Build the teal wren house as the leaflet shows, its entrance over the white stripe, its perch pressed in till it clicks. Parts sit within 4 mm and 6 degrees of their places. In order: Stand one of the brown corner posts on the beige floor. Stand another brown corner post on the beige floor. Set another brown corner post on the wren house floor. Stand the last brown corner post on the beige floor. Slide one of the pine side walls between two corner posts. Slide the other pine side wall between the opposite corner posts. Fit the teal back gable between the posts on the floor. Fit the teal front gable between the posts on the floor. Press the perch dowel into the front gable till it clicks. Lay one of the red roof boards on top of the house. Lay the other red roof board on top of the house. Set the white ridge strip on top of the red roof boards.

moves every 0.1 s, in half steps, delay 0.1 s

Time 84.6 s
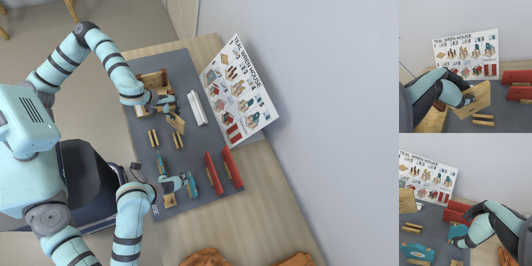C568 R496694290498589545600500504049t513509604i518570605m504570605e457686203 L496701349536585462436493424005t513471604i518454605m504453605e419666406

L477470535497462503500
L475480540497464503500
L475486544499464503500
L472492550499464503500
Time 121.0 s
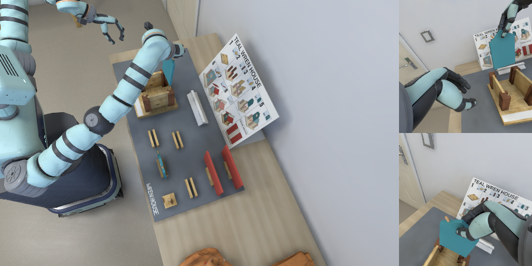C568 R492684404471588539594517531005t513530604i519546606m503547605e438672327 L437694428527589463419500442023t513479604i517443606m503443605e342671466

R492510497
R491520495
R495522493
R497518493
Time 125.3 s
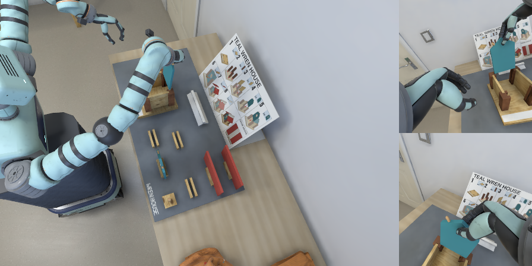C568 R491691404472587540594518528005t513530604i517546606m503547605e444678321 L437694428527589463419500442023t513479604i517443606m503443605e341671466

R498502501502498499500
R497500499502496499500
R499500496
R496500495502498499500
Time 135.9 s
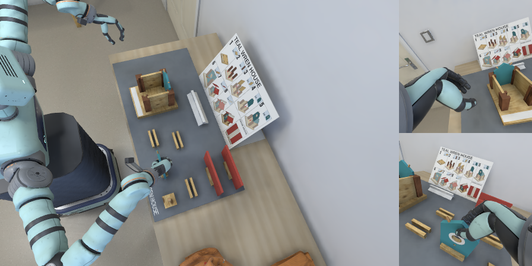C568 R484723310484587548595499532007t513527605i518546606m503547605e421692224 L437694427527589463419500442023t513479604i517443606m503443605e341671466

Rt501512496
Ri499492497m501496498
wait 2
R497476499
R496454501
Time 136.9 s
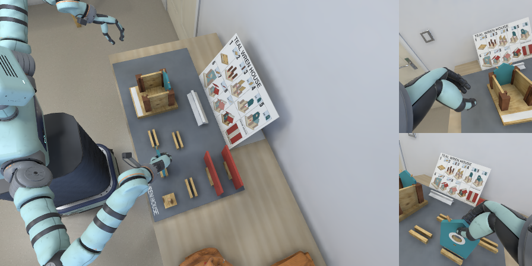C568 R483710312484587547595500532005t513530604i517547605m504548605e424691226 L437694427527589463419500442023t513479604i517443606m503443605e341671466

R488402541498500505500
R485412555497500503500
R482432574497500503500
R480452590498500505500
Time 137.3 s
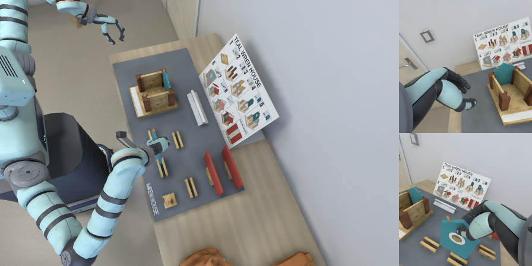C568 R481690321481587545595504532005t513530604i517547605m504548605e435688237 L437694427527589463419500442023t513479604i517443606m503443605e342671466

R477472599498500505500
R476488602
R476496602499500503500
R476498602499500503500
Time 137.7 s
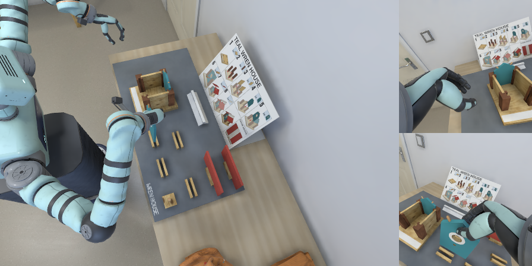C568 R477684342478588543594509532005t513530604i517547605m504548605e446683255 L437694428527589463419500442023t513479604i517443606m503443605e341671466

R476498602499500503500
R475498600500500504500
R475498600500500504500
R478498601499500503500
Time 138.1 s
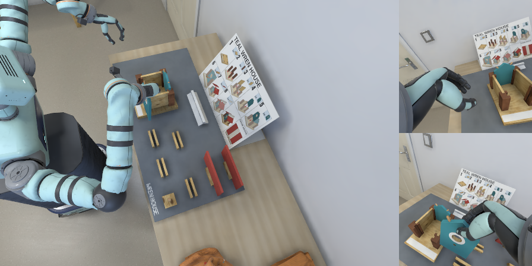C568 R472684362475588541594512532005t513530604i517547605m504548605e451679274 L437694428527589463419500442023t513479604i517443606m503443605e341671466

R477498599499500503500e500490599
R479500592499500503500e495496597
R484508573
R488516552501500502500
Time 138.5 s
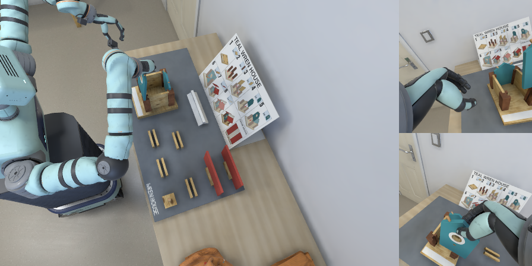C568 R466684388472588538594516531005t513530604i517547605m504548605e451675296 L437694428527589463419500442023t513479604i517443606m503443605e341671466

R492526524
R497526503
R500516496
hold
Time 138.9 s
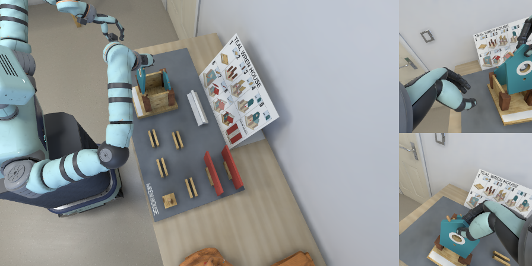C568 R464689395471588538593517531005t513530604i517547605m504548605e451678302 L437694428527589463419500442023t513479604i517443606m503443605e341671466

hold
hold
hold
hold
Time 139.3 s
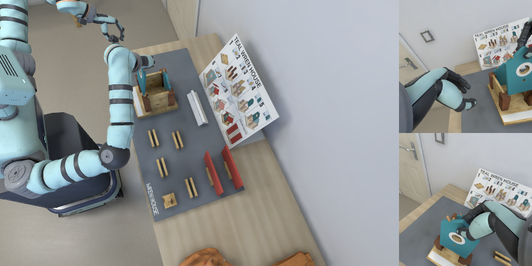C568 R464690395471588539593517531005t513530604i517547605m504548605e451678302 L436694428527589463419500442023t513479604i517443606m503443605e341671466

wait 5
R498496494
R500496494
hold
hold
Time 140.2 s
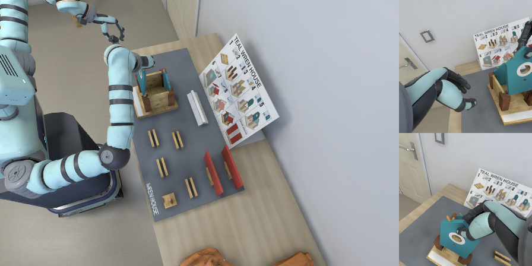C568 R465690395471588539593517531005t513530604i517547605m504548605e451678301 L437694428527589463419500442023t513479604i517443606m503443605e341671466

hold
R499498498502502499500
R499500498501504497500
hold
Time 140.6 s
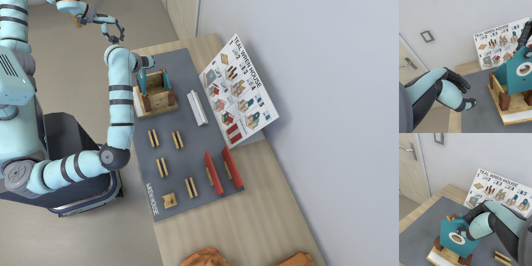C568 R465690395472588539594516531005t513530604i517547605m504548605e451678301 L437694428527589463419500442023t513479604i517443606m503443605e341671466

R499498496500500500500
hold
hold
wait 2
R499496498
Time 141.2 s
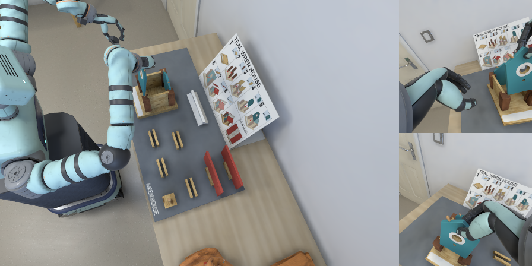C568 R465691395472588539594516530005t513530604i517547605m504548605e451678301 L437694428527589463419500442023t513479604i517443606m503443605e341671466

R501498497498502501500
R500502496498504501500
R497502499
R499502503
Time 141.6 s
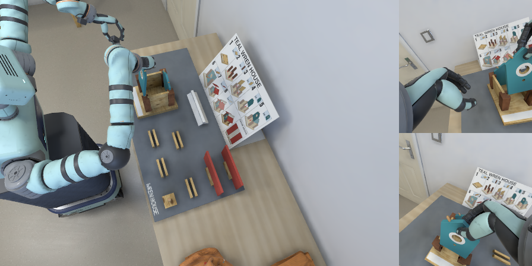C568 R465691395473588539594517528005t513530604i517547605m504548605e451678302 L437694428527589463419500442023t513479604i517443606m503443605e341671466

R499502503502498499500
R500502500
R501500497500498500500t502511496
R499500496500496500500
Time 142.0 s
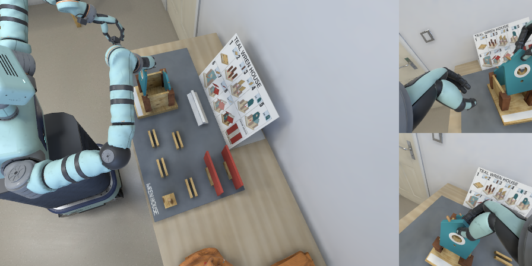C568 R466692396472588539594516529005t513530604i517547605m504548605e451679302 L437694428527589463419500442023t513479604i517443606m503443605e341671466

R486500491505498491500
R476500482511500485500
R472498479512500482500
R475500480512500482500
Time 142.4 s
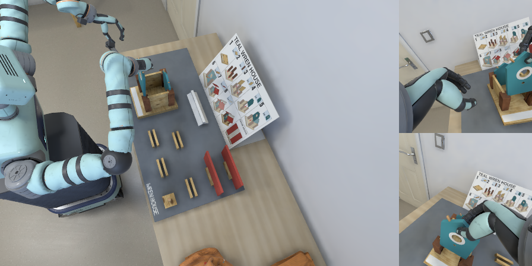C568 R463693394477588542595509531005t514530604i517547606m504548605e452681298 L437694428527589463419500442023t513479604i517443606m503443605e341671466

R484500487506500489500
R493498494501498497500
hold
hold
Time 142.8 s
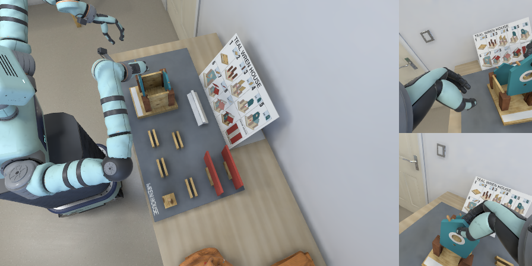C568 R460693392485587547595499532005t514530604i517547606m504548605e453682294 L437694428527589463419500442023t513479604i517443606m503443605e341671466

hold
hold
R499510498
R497526499501500497500
R497538499
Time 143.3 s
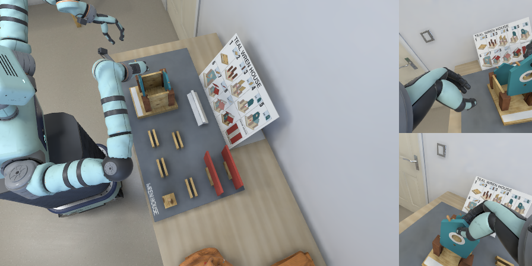C568 R460694392484587547595500532005t514530604i517547606m504547605e453683294 L437694428527589463419500442023t513479604i517443606m503443605e341671466

R499548496e509538496
R499556496e509544496
R499560496e508544499
R499552496
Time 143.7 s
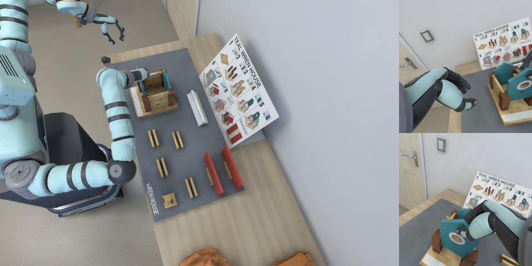C568 R460706392485587547595499532005t514530604i517547606m504547605e455690293 L437694428527589463419500442023t513479604i517443606m503443605e341671466

R499544496
R499530498
R497520499
R497508497
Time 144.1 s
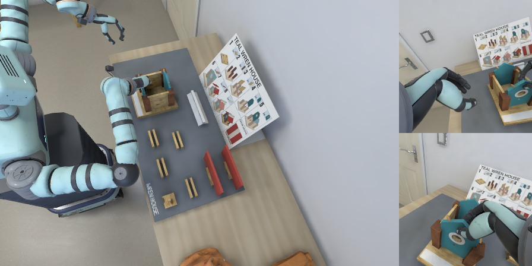C568 R460716392485587547595499532005t514530604i517547606m504547605e456696292 L437694428527589463419500442023t513479604i517443606m503443605e341671466

R499500496
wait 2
Rt501508498i500494498m500497499
Rt500503499i500498499m500499499
Rt500499500i500501500m500501500
Rt500499500m500502500
Rt500498500i500502500m500502500
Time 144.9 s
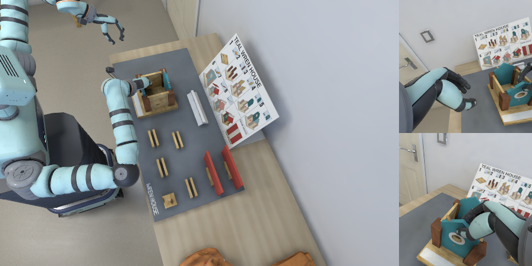C568 R460718392485587547595499532006t513529604i518548606m504548605e456697292 L437694428527589463419500442023t513479604i517443606m503443605e341671466

Rt500498500i500502500m500503500
Rt500495500i500506500m500505500
Rt500497500
hold
hold
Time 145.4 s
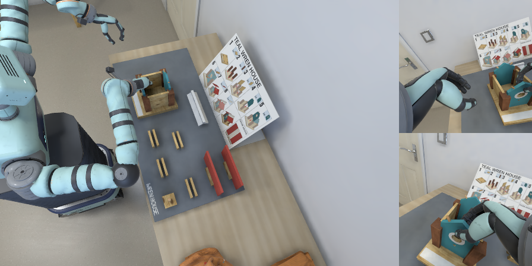C568 R460718392485587547595499532016t513525604i518553606m504553605e456697292 L437694428527589463419500442023t513479604i517443606m503443605e341671466

hold
hold
R501484491t499499500i500501500m500501500
R502472484t499497500i500502500m499502500
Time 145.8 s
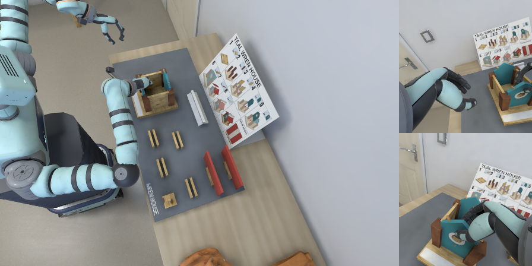C568 R460718392485587547595499532017t513525604i518555606m504554605e456697292 L437694428527589463419500442023t513479604i517443606m503443605e341671466

R502462478
R504458477t500498500m500502500
R505466481
R503476486
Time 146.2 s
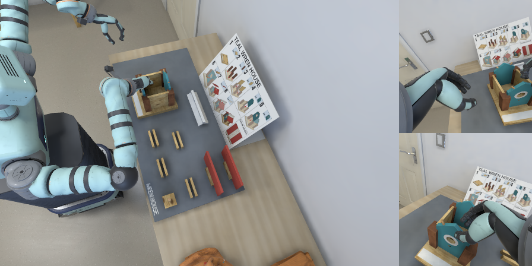C568 R461712389485587548595498532021t512522604i518556606m503556605e456693288 L437694428527589463419500442023t513479604i517443606m503443605e341671466

R501484491
hold
hold
hold
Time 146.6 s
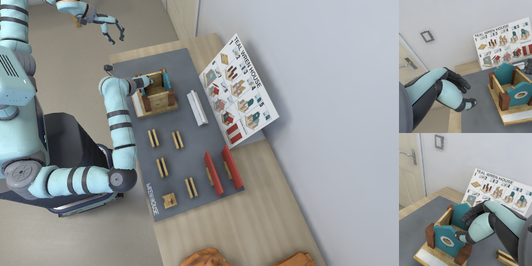C568 R462708387485587547595499532022t513522604i518557606m504557605e456691287 L437694428527589463419500442023t513479604i517443606m503443605e341671466

Rt500499500i500502500
Rt500492501i501510501m500505501
Rt500481502i501519502m500516502
Rt500473500i502526499m501526501
Rt500475498i502522497m502526499
Rm502518498
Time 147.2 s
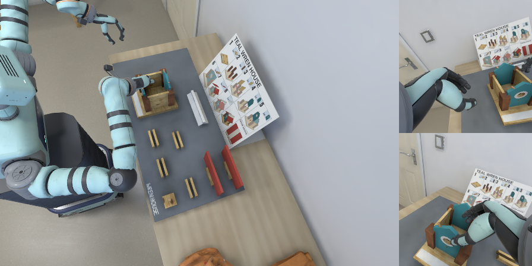C568 R462708387485587547595499532057t512505606i519576607m504572607e456691287 L437694428527589463419500442023t513479604i517443606m503443605e341671466

hold
Rm500503499
hold
R499500487498504501500t500501500i500499500m500499500 L504500490500502500500i500499500m500499500
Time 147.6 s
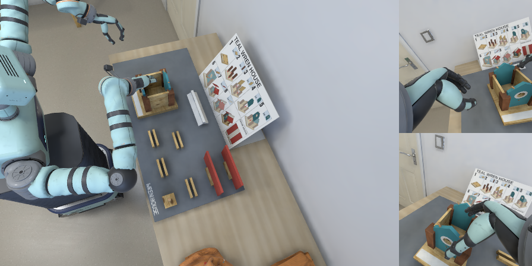C568 R462708387485587547595499532081t513490603i520589604m506590605e456691287 L437694428527589463419500442023t513479604i517443606m503443605e341671466

R505504470496510501500 L515506477499506498500
R512510450494518502500t500503501i500498501m500497500 L527514459497512499500t500501500i500499500m500498500
R515516429493526505500m500497500 L538524444495516498500
R519518417490530506500t500504501i500496501m500495500e493496451 L547528434494518496500t500502500i500499500
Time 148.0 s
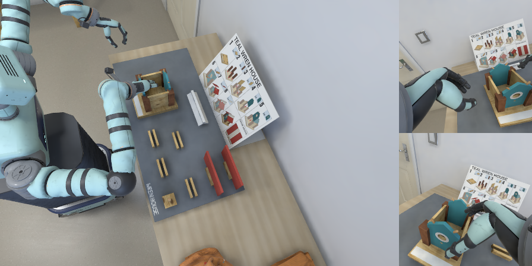C568 R463709381488588546597500525081t513491603i520588605m506588605e455690283 L440696423525588461416500446024t512479604i518442606m503442605e346670466

R521520412488532507500t500508502m500499501 L553530427494522496500
R520522410488534507500t500503500i500499500m500498500 L551532428494522496500t500502500i500498500m501499500
R521520412487536505500t500502500i500499500 L545528435496518495500
R520520415487536505500t500511501i499495501m500493500 L534520450496516495500m500499500
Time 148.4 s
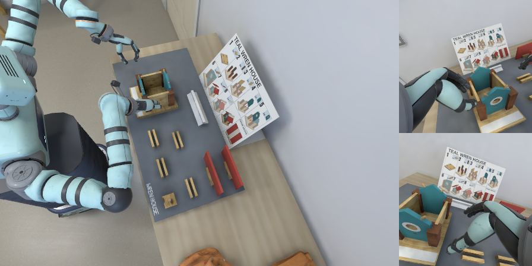C568 R469714362495591542600506500075t513497605i520584606m506585606e453688271 L452704408520586453409500460027t512480604i518441606m503441605e360668463

R518520415486536508500t500501500i500499500m500498500 L523514465497512497500e536500488
R519518417486536508500t500502500i500497500m500495500 L513508480
R519518417487536505500t500499499i500498499m500496500 L503500492499502498500
R519518417487536505500t500501499m500495500
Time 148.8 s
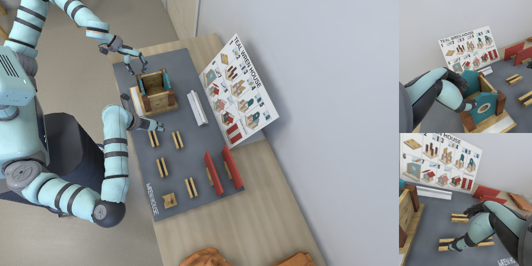C568 R474720344500594534596510472068t513501605i520581606m506581605e449685261 L458707400518585450405501468028t512481604i518440606m503440605e369668460

R520518419488534507500t500502500i500497500m500496500 L497496499
R520520419488536507500t500504500i500496500m500495500
R521520417486536508500t500504500i500495500
R521520417486536508500m500495500
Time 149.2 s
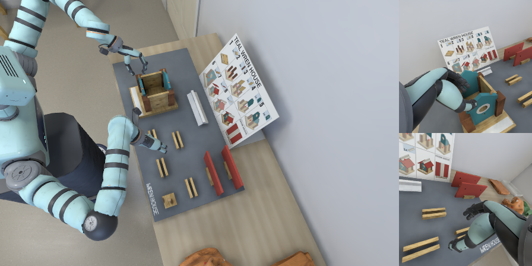C568 R478724328504596526586510450062t513502605i520578606m505575605e445684253 L458707400518585450405501468028t512481604i518440606m503440605e369668460

R521520417487536505500t500503500i500496500
R521520417487536505500t500504500i500495500m500495500e489508478
R521520417488536507500t500504500m500497500e492508484
R522522414488536507500t500504500i500495500m500496500e490502487
